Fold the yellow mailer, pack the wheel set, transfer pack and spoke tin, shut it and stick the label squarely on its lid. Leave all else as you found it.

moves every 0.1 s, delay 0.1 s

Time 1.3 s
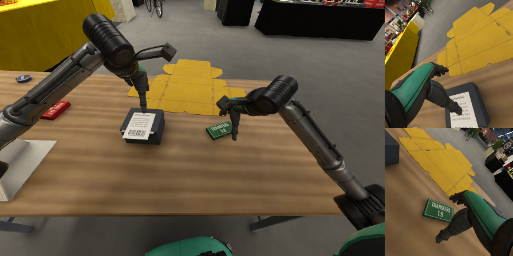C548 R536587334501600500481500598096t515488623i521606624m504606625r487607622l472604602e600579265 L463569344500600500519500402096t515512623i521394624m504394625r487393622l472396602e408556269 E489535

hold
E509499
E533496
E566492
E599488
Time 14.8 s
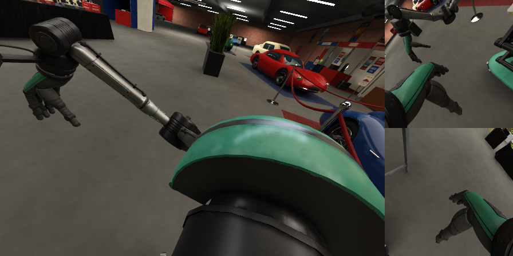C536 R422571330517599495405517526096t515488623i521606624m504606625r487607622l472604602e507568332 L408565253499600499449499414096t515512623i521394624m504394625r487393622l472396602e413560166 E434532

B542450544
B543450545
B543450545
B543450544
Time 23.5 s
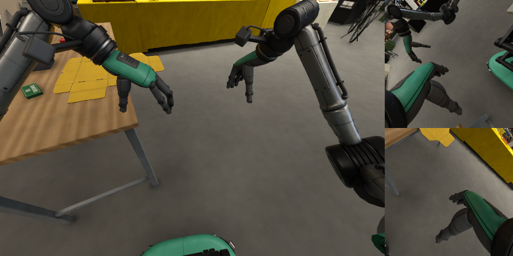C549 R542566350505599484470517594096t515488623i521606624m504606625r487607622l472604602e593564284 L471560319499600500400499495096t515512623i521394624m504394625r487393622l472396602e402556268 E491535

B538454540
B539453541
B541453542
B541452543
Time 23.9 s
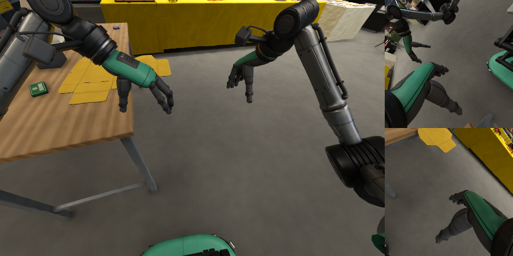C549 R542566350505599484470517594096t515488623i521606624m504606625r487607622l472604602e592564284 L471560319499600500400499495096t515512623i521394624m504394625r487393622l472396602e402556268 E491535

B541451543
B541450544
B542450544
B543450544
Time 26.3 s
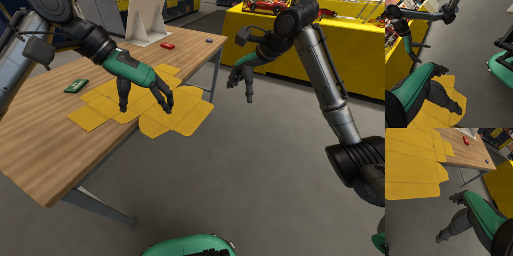C549 R542566350505599483470517594096t515488623i521606624m504606625r487607622l472604602e592564284 L471560319499600500400499495096t515512623i521394624m504394625r487393622l472396602e402556268 E491535

B530464532
B529465531
B527467529
B526469527
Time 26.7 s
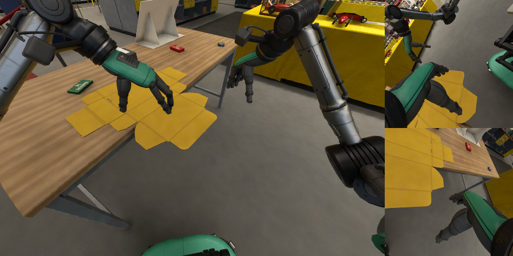C549 R542566350505598483470517594096t515488623i521606624m504606625r487607622l472604602e593564286 L471560319499600500400499495096t515512623i521394624m504394625r487393622l472396602e403556268 E491535

B524470526
B523472525
B521474523
B520476520
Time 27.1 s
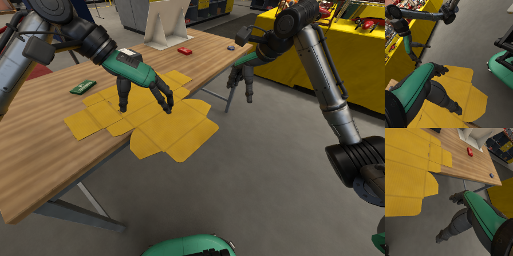C549 R542566350505599483470517594096t515488623i521606624m504606625r487607622l472604602e593564286 L471560319498600500400498495096t515512623i521394624m504394625r487393622l472396602e403556268 E491535

B518478519
B516480518
B514482516
B513484514
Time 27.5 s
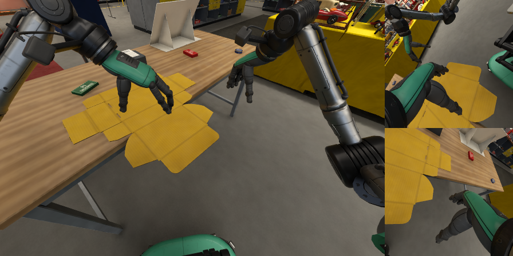C549 R542566350505598483470517594096t515488623i521606624m504606625r487607622l472604602e592564284 L471560319499600500400499495096t515512623i521394624m504394625r487393622l472396602e402555268 E491535

B511486512
B510488510
B508490508
B506492506
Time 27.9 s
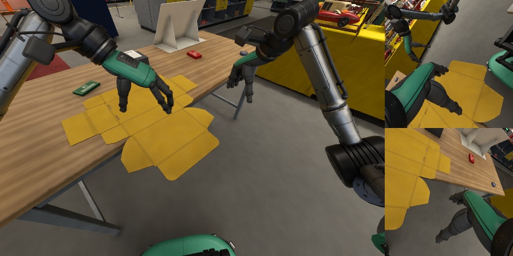C549 R542566350505598483470517594096t515488623i521606624m504606625r487607622l472604602e592564284 L471560319499600500400499495096t515512623i521394624m504394625r487393622l472396602e402556268 E491535

B504495505
B502497503
B501499502
B504497508
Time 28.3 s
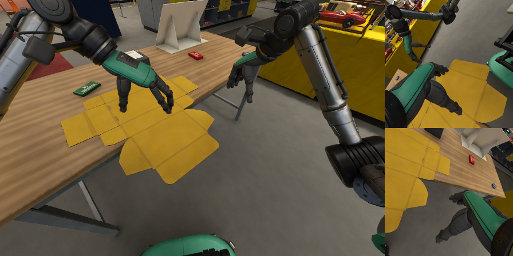C549 R542566350505598483470517594096t515488623i521606624m504606625r487607622l472604602e592564284 L471560319499600500400499495096t515512623i521394624m504394625r487393622l472396602e402556268 E491535

B510493520
B516488533
B522485543
B527482552
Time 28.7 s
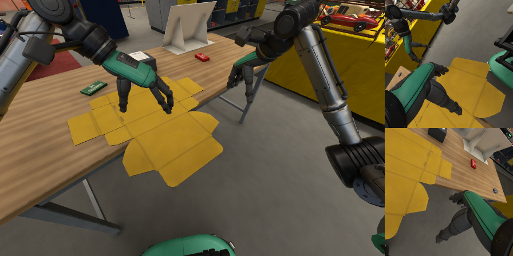C549 R542566350505599484470517594096t515488623i521606624m504606625r487607622l472604602e593564285 L471560319499600500400499495096t515512623i521394624m504394625r487393622l472396602e402556268 E491535

B530479560
B533478567
B536477571
B537476573
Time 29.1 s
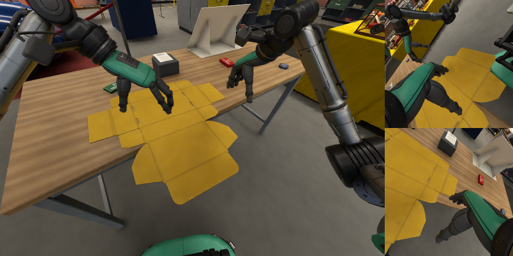C549 R542566350505599484470517594096t515488623i521606624m504606625r487607622l472604602e592564284 L471560319499600500400499495096t515512623i521394624m504394625r487393622l472396602e402556268 E491535

B537476573
B536476571
B533478567
B530480562
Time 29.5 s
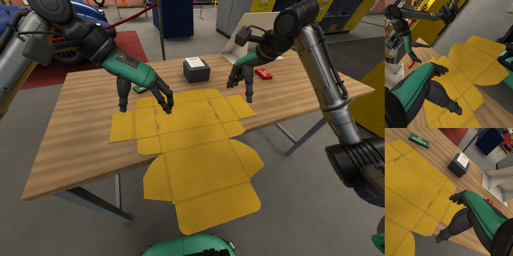C549 R542566350505598483470517594096t515488623i521606624m504606625r487607622l472604602e592564284 L471560319499600500400499495096t515512623i521394624m504394625r487393622l472396602e402556268 E491535

B527482554
B522484544
B516488533
B510493522
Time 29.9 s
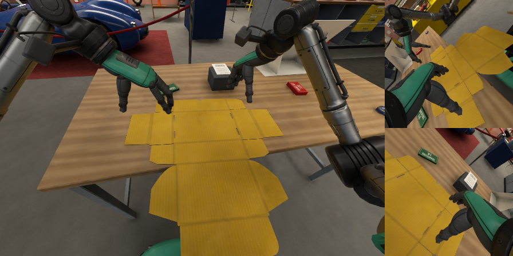C549 R542566350505598483470518594096t515488623i521606624m504606625r487607622l472604602e593563284 L471560319499600500400499495096t515512623i521394624m504394625r487393622l472396602e402555267 E491535

B505497511
hold
hold
hold
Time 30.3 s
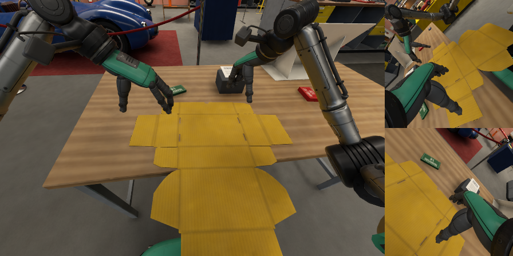C549 R542566350505598483470517594096t515488623i521606624m504606625r487607622l472604602e593564284 L471560319499600500400499495096t515512623i521394624m504394625r487393622l472396602e402556268 E491535

hold
hold
hold
hold
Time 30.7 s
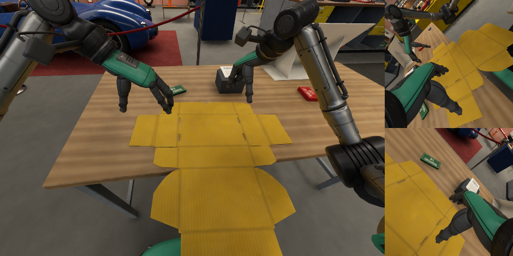C549 R542566350505598484470517594096t515488623i521606624m504606625r487607622l472604602e593564284 L471560319499600500400499495096t515512623i521394624m504394625r487393622l472396602e402556268 E491535

hold
Ri498500500m500487500r500495501
Ri496500500m500461491r500472499l501485506
Ri495500500m501444468r501441477l505454502
Rm502456454r502443452l507438477
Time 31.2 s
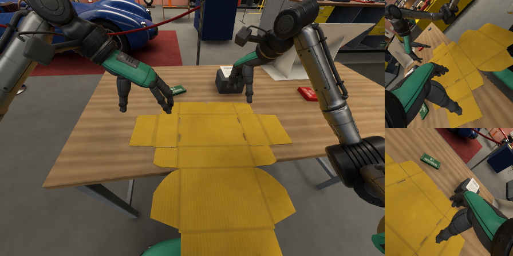C549 R542566350505599484470517594088t515488623i518605624m504576620r487585622l473593607e593564284 L471560319499600500400499495096t515512623i521394624m504394625r487393622l472396602e402556268 E491535

Ri498500500m502480462r504470449l505456453
Rl502485461
Rm500499494l501500480
hold
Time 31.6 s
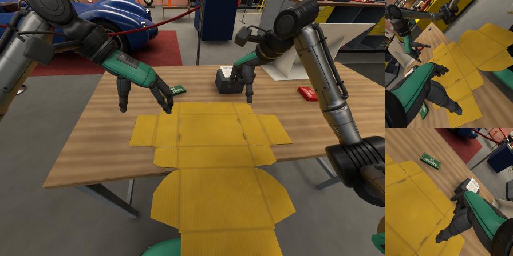C549 R542566350505599484470517594072t515488623i515605624m506544576r490541568l478539564e593564284 L471560319499600500400499495096t515512623i521394624m504394625r487393622l472396602e402556268 E491535

R495503504t500504501i500496501m500500499l501500497 L506505500
R482512514t500510502i500490502 L520519501
R471519522t500512501i500488501 L531532502
R468522526t500512499i500487495 L535537502
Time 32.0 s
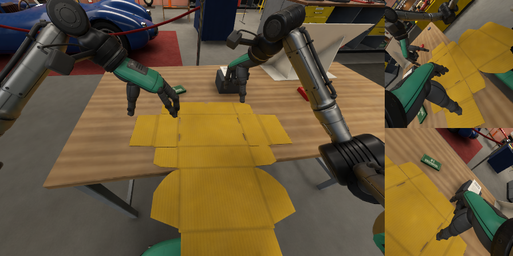C549 R537570354505598483470518594061t515495625i515598626m506544574r490541567l479539560e590564286 L477566320498600500400498495096t515512623i521394624m504394625r487393622l472396602e404557269 E491535

R468522526t500510494i500489490 L535536502500501500500
R467521526501501500500t500510488i501489484 L536536502
R467521526t501511484i501489487 L536536501
R467521526t501510488i501489493 L535535501
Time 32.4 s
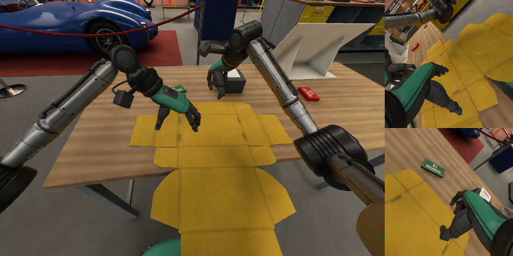C549 R522581367505598483470518594034t516512613i516578609m506544574r490541567l479539560e574564293 L494584321498600499400498496096t515512623i521394624m504394625r487393622l472396602e414566271 E491535

R467521526t501512493i501490498 L530530501
R467521526t500510498i500495500 L516516501
R472518522t501510499i501495500
R485509511t500502500i500499500r500500499
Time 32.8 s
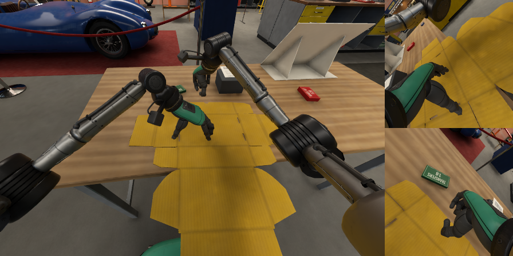C549 R510589376505598482470518594017t517524607i517569608m506544574r490541567l479539560e563562296 L502592321498600499400498496096t515512623i521394624m504394625r487393622l472396602e419569271 E491535

Rt500502498i501492497m500500498r500500498l500500498 L500499499
R500499500501501500500t500498500i500497500m500499500r500499500l500499500
Rt500502501m500500501l500500501
Rt501506499i501495499m500501500r500500499l500501500
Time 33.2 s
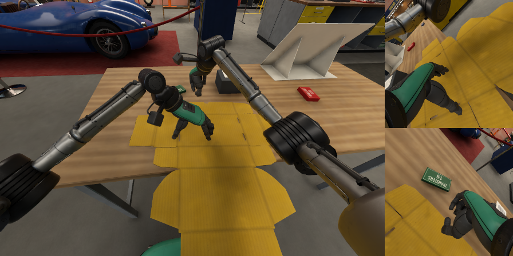C549 R507590378505598483471518594012t517526606i518564607m506543574r490540566l479539559e559561297 L502592321498600500400498496096t515512623i521394624m504394625r487393622l472396602e419569271 E491535

Rt500501500i500501500m500501500r500501500l500501500
R500501500t501500500 L500500500
R501510500t500499501r500500501 L500507500
R501522501 L500515500
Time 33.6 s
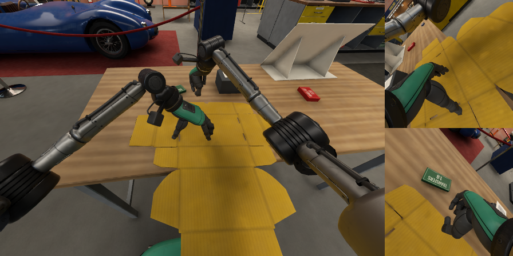C549 R507591378505598483471517594011t518529606i518565607m506544574r490540566l479540559e559561297 L502592321498600500400498496096t515512623i521394624m504394625r487393622l472396602e419569271 E491535

R501526500 L500519501
R500522499 L500519501
R500515499 L500514500
R500513499
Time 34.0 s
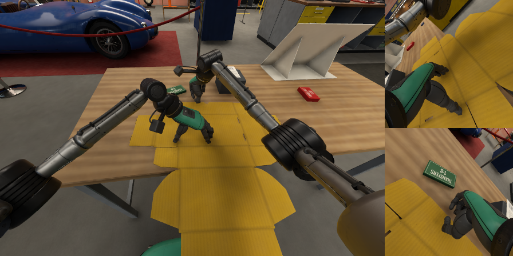C549 R508601379505598483471517594010t518529607i518565607m506544574r490540566l479540559e559564296 L503598322501600501400501496096t515512623i521394624m505395624r487393622l472396602e420571270 E491535

R500509501 Lm499499502
Lm499499502
hold
R501502501i500501502 Lm499498502
Ri499501502
R501502498 L500513500m499497502
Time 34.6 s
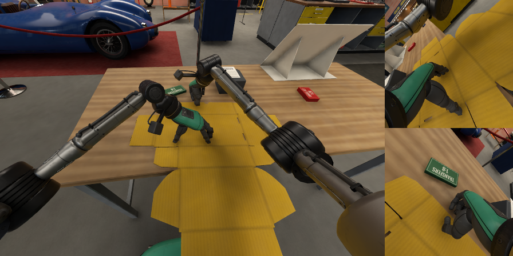C549 R508603379505599484471517594010t518529607i518564607m506544574r490540566l479540559e559566295 L503598322502600501400502496096t515513623i521394624m505395624r487393622l472396602e419572269 E491535

R501502493 L500515500
R502502491 L500516500m498497502
R502502491
R502502492 Lm498496503
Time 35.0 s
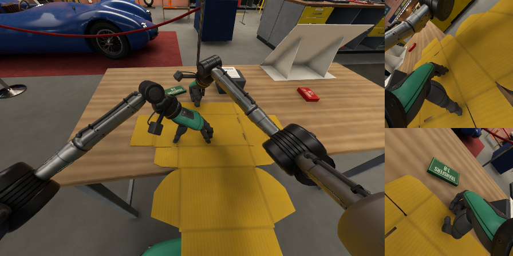C549 R508603376505599484471516594011t518529607i517566608m506544574r490540566l479540559e562568294 L503598323503600502400503496096t515513623i521394624m505395625r487393622l472396602e419572269 E491535

R502502491
R502501493496499499500 L499516500498500506500t500498500m497495502
R501498495493499498500i501491499 Lt500498501
R501496497491500497500i502488497 Lm497494501
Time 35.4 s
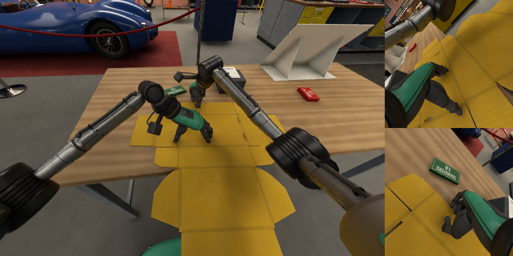C549 R508602373505598483471517594015t518529607i516574610m506544574r490540566l479540559e563569293 L503598322504600502400504496096t515513623i521394624m505395626r487393622l472396602e419572269 E491535

R501494497491500497500i502485496
R501492496491499497500i503483494
R501492495492499498500i503481493 Lt499499500m496495501
R500491493493500498500i504479491 Lt498499500
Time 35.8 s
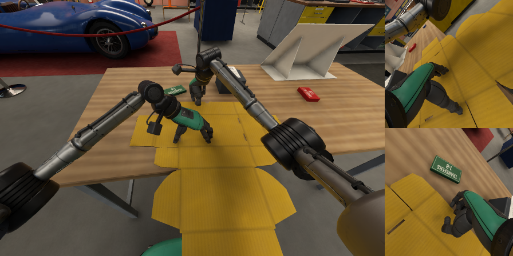C549 R508599372509596472472529592016t517529607i516576612m506544574r490540566l479540559e558563296 L503598322504600501400504496096t517512623i521394624m506393626r487393622l472396602e419572269 E491535

R500491492493499498500i504478490 Lt497500500m495498501
R500490491494499499500i504478490 Lt495500500
R500490489496499499500i504479490 Lt493500500m495503502
R500491486496499499500i504480491 Lt492500499m494504501
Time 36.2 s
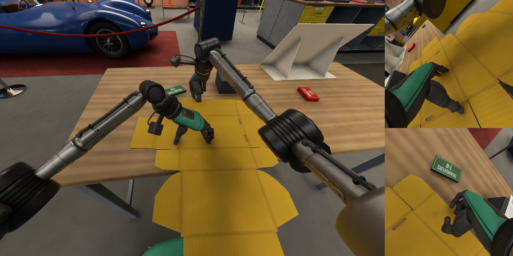C549 R508594371511593465474536589013t518529607i517570608m506544574r490540566l479540559e556559298 L503598322503600501400503496096t520512623i521394624m505388625r487393622l472396602e419572269 E491535

R499493485i503484494 Lt491500499m494506502
R499498489497499499500i501492500 Lt490500499m495507502
R499502495i499498504 Lm495508502
Ri499503507 Lm496509503
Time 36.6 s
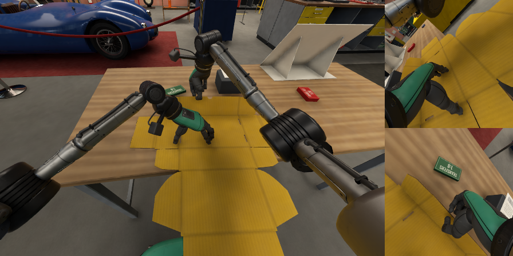C549 R508589366512592462474540588003t517529607i521551597m506544574r490540566l479540559e557559299 L503598322503600501400503497096t516513622i521394624m504388624r487393622l472396602e419572269 E491535

Ri498506508 Lt493497500m496510503
Ri497509509 Lt494496500m496511503
Ri497510508 Lm496512503
Ri497511509 Lt495495501m496513504
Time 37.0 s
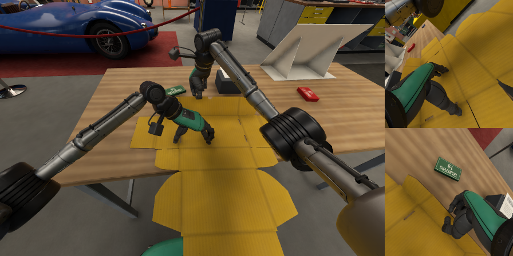C549 R508588367511592462474539588005t517529607i520554601m506544574r490540566l479540559e556559299 L503598322503600501400503497096t514513622i521394624m504388624r487393622l472396602e419572269 E491535

Ri497510508 Lt496494501m496514504
Ri497509508 Lm497515504
R500509498 Lt497494501m497516504
R501507507502498501500 Lm497517504
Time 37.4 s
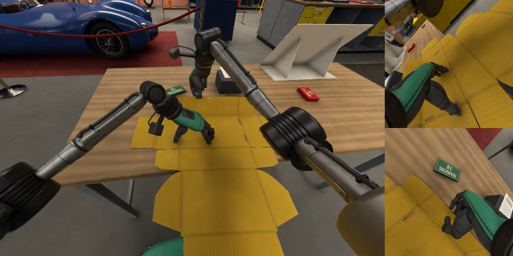C549 R508587367511592463474539588013t517529607i517570609m506544574r490540566l479540559e556558299 L503598322502600501400503497096t513513622i521394624m504388624r487393622l472396602e419572270 E491535

R502506517506498502500i500496502 Lt498495501m497518504
R502516522509499503500i500494500 Lm497520504
R501530520509500503500i501496497e506510495 Lm497521504
R501535509506500502500i501497497e509515493 Lm497522503
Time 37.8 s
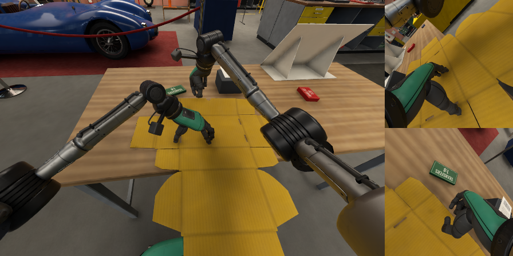C549 R509590373509595471471531591012t517529607i516568612m506544574r490540566l479540559e557559299 L503598322502600501400502497096t513512622i521394624m504388624r487393622l472396602e419572270 E491535

R501528498503500501500i501498497 Lt499495501m497522503
R501517490 Lm497523503
R502507487t500499500 Lt500495501m497524503
R511498490
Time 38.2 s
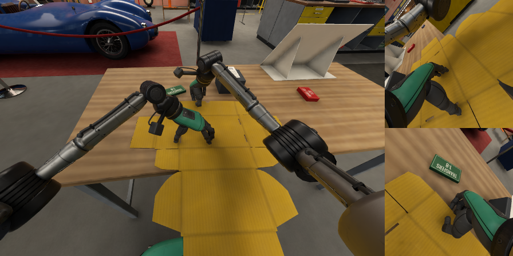C549 R509601373508597477471524592010t517530606i518566608m506544574r490540566l479540559e561566295 L504598322503600501400503497096t513512622i521394624m504389624r487393622l472396602e419572270 E491535

R522491494t500498501 Lm497525503
R528482492i500498499m500499501 Lm498525503
R528477486 Lt500496500
R528477480500500500500i500495498 Lm499522503
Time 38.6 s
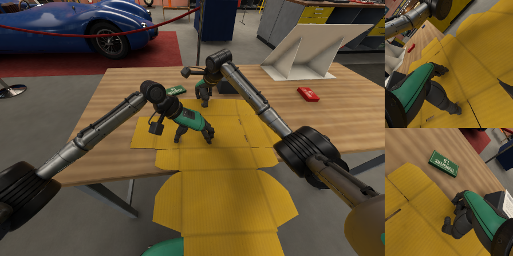C549 R516597368508597477471524593013t517529606i517568609m506544574r490540566l479540559e569568293 L504598322503600501400503497096t514511623i521394624m503394625r487393622l472396602e419572269 E491535

R529481474501500501500i500493497 Lt500496501
R528486470503500502500t500501500
R528492467504501502500t500501500i501493497 Lt502497501m499520503
R523501467504501502500i501492496m500501501 Lt504497501m498517503
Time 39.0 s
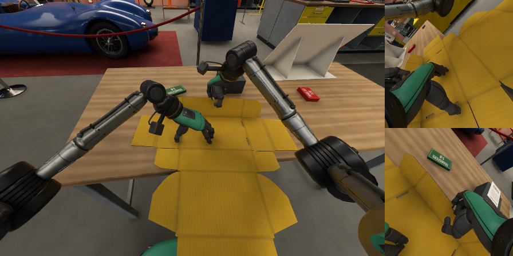C549 R527588357507598481470520593013t517528606i517569609m506543574r490540566l479540559e582570286 L504598322503600501400503497096t512510623i521394624m504398625r487393622l472396602e419572269 E491535

R517510469504500502500i501492496 Lt504498501m498515503
R510510480i501493497 Lt504499501m498512503
R504506493i501494498 Lm499508503
R500503500499500500500 Lt504499500m499506503
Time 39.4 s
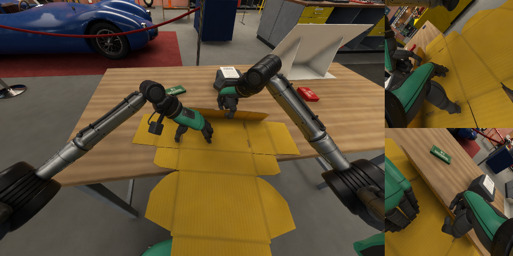C549 R534589345504599488470513595010t517529606i518564606m506544575r490540566l479540559e594574275 L504598322503600502400504497095t514508623i521394624m503403626r487393622l472396602e419572270 E491535

Ri500496499 Lm499504503
Ri500497500 Lt504500500m499502503
Ri500498500 Lm499501502
Lm498500502
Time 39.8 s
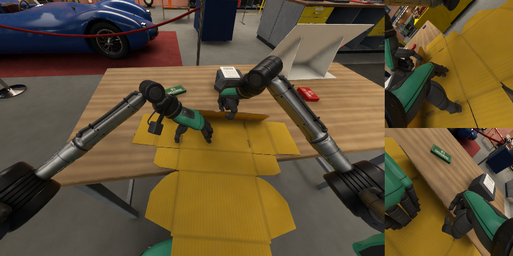C549 R535589345504599487470513595009t517529606i518563606m506544575r490540566l479540559e595574275 L504597322504600502400504497095t516508623i521394624m504402626r487393622l472396602e419572269 E491535

Ri500499500 Lm498498502
Lm498497502
Ri499500500 Lm498495502
Lm498494501
Ri499501501 Lm498493501
Lm498492501
R500502502 Lm498491501
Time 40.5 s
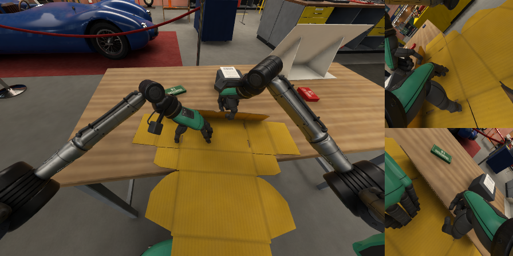C549 R534589345504599487470513595010t517529606i518564607m506544575r490540566l479540559e595574275 L503598323503600502400503497095t516506624i521394624m504400626r487393622l472396602e419572270 E491535

Lt501501500m498490501
Lm498489500
Ri499500501 Lt501502499m497488500
Lm497487499
Lm497487499
